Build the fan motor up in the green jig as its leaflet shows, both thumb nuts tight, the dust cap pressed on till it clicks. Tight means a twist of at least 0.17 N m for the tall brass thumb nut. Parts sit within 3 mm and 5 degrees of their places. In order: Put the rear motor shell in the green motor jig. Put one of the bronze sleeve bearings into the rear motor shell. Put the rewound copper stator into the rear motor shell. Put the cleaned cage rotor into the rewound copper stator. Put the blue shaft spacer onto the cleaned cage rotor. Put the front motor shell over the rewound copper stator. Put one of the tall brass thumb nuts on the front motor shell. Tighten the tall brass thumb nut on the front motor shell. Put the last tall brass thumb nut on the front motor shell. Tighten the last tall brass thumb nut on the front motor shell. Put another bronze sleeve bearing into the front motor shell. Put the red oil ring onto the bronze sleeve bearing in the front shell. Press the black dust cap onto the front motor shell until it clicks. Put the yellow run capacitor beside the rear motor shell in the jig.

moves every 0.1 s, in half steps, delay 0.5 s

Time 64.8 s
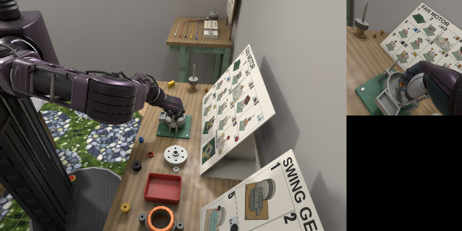C539 R500629412510599513598488514006t513529604i520548605m506548605r491536547l481535543e468561341

R497502503
R496502501
hold
R498502500
hold
R500502500
R502502502
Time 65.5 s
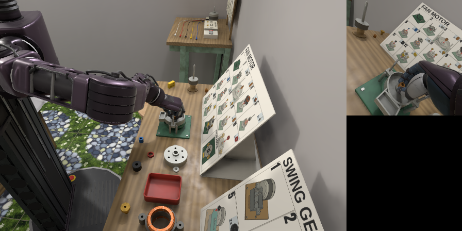C539 R500629412510599513598488514006t513529604i520548605m506548605r491536547l481535543e468561341

R499502504t500506499
R497502503
R498506502
R498508500
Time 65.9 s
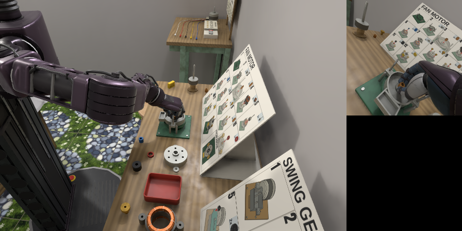C539 R500629412510599513598488514006t513529604i520548605m506548605r491536547l481535543e468561341

hold
Ri499495499m499496498
hold
hold
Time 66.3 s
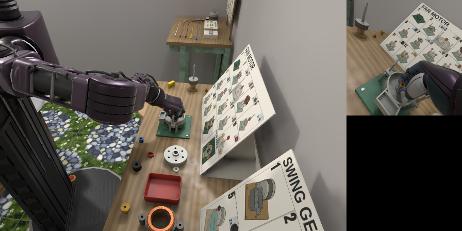C539 R500629412510599513598488514006t513529604i520548605m506548605r491536547l481535543e468561341

R500502502t500503499i500497499m500498499
R500498502t500499500i500500499m501500500
Rt500498500i500502499m501502500
R498498502t500496500i500504500m500505500
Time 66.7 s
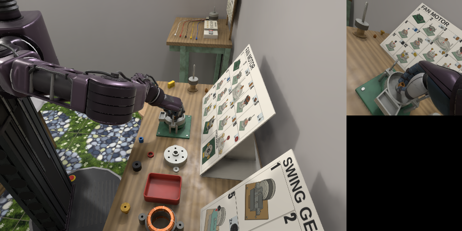C539 R500629412510599513598488514006t513530604i520548605m506549605r491536547l481535543e468561341

Rt500494500i500508500m500507500r500500501l500500501
Rt500493500m500506500r500499504l500500503
Rt500497500r500499503l501498504
Ri500501500r501498504l500499502
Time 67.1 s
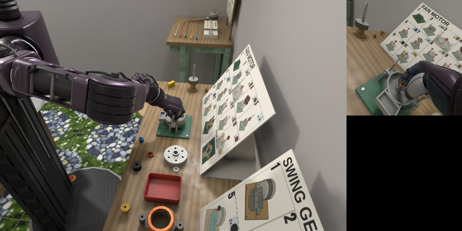C539 R500629412510599513598488514007t513529604i520548605m505549605r491536547l481535543e468561341

Rr501499503l501498503
Rr500499503
Rl501499502
Rr500500502l500500501
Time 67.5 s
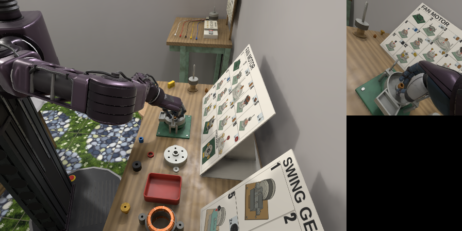C539 R500629412510599513598488514020t513523604i520555605m506555605r491535549l481535544e468561341

Rl500500501
R498488500t500487500i500513500m500513500
R500468500t500475500i500525500m500525500
R503446497498504500500t500470499i500529499m500530500e495460493
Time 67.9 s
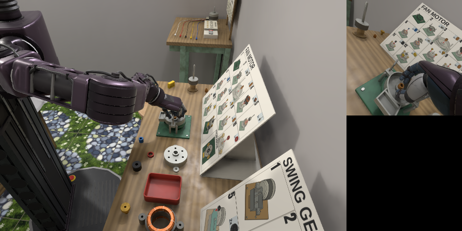C539 R500629412510599513598488514022t513522604i520557605m506557605r492534553l482533548e468561341

R511430488496508501500t500478499
R522430474495510505500
R536436459495512505500i500503499
R547452447495512505500
R552470440495512505500e480480471
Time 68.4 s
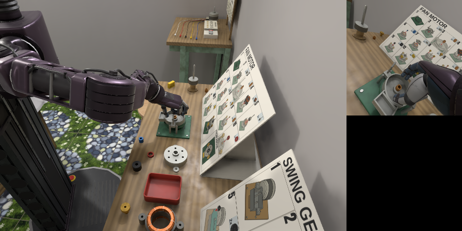C539 R500625412510599513598488514056t513506605i520574606m506574605r492534555l482532550e468560340

R549488443495510503500e484488478
R539502455495508503500
R524508473
hold
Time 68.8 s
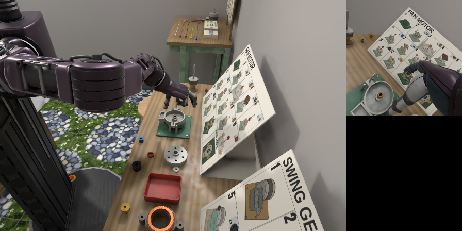C539 R506612405509599509599491507081t513490603i520588604m506589605r492534555l482532550e465550337

hold
hold
hold
hold
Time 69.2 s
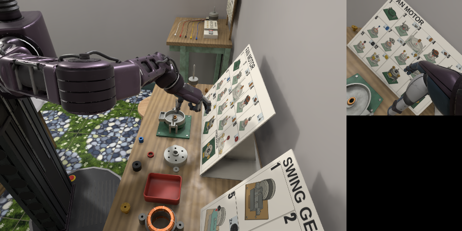C539 R515610394506600506600494501081t513490603i520589604m506589605r492534555l482532550e462548332

hold
B500502497
B499507487
R498498502 B498513474
B498520461
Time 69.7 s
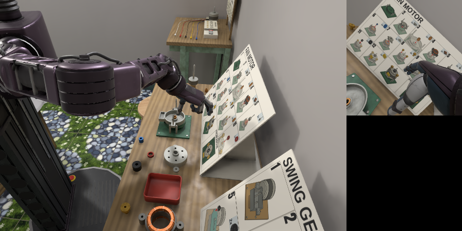C539 R516611394506600505600494501081t513490603i520589604m506589605r492534555l482532550e462548332

B498526450
B498532440
B498535432
B498538427
B497540423
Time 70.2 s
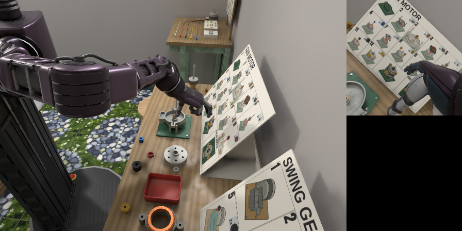C539 R515611392506600505600494498081t513490603i520589604m506589605r492534555l482532550e458548331

B497541421
B498540422
B498540424
B498537430
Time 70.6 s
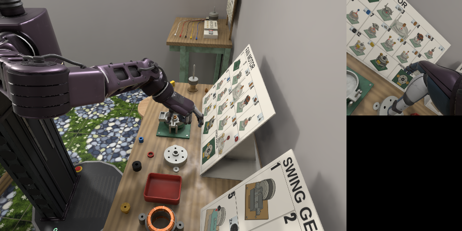C539 R506611380507600504598494480081t513490603i520589604m506589605r492534555l482532550e441548330

B497532438
B498526448
B498521459
B499515471
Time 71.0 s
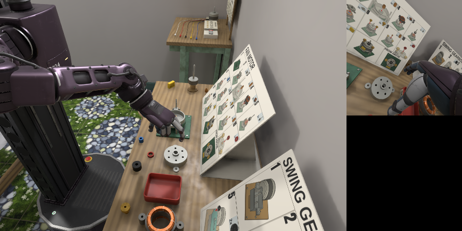C539 R492610367508600502591494459081t513490603i520589604m506589605r492534555l482532550e417548333

B499508484
hold
hold
hold
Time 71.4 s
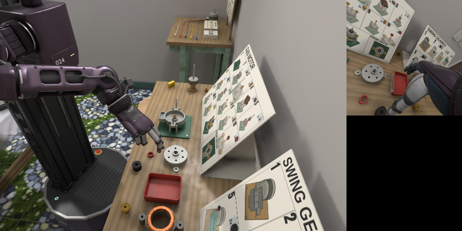C539 R478610359508600501582494443081t513490603i520589604m506589605r492534555l482532550e399548340

hold
hold
hold
hold
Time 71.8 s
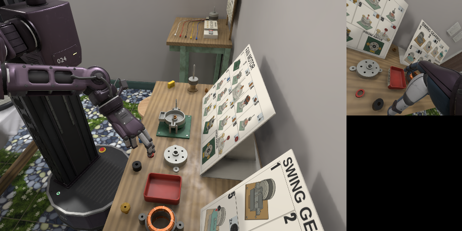C539 R474611357508600500578494438081t513490603i520589604m506589605r492534555l482532550e394548342

hold
R507492485500502500500
R516488465500504502500
R528492439499506504500
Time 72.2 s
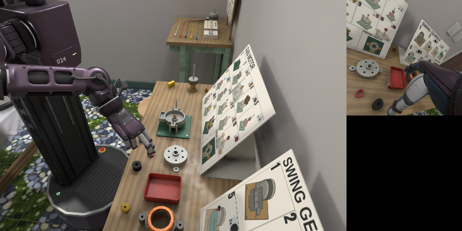C539 R474611357508600500578494438081t513490603i520589604m506589605r492534555l482532550e394548342

R536500422499506504500
R542508411499508504500
R544516405499510504500e538512513
R546524404499510504500
R544532405499510504500
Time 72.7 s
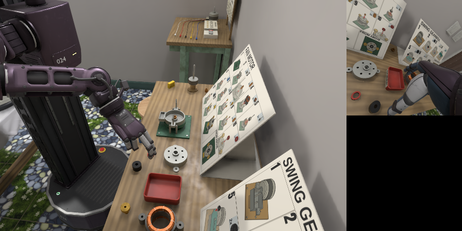C539 R476610354507600500578495437081t513490603i520589604m506589605r492534555l482532550e394548342

R537538418499508504500
R529544433497508503500
R520542457
R511536478498504502500
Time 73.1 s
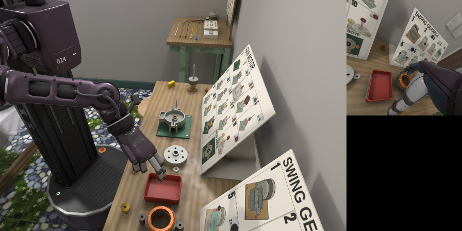C539 R483610339504600500575497434081t513490603i520589604m506589605r492534555l482532550e399550344

R504522493
hold
hold
hold
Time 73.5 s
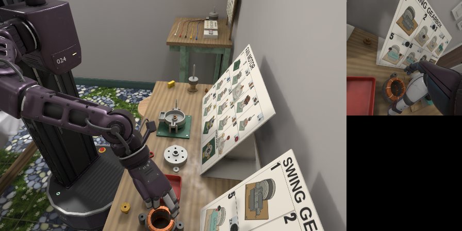C539 R491619319500600501570500429081t513490603i520589604m506589605r492534555l482532550e410557349

hold
hold
hold
hold
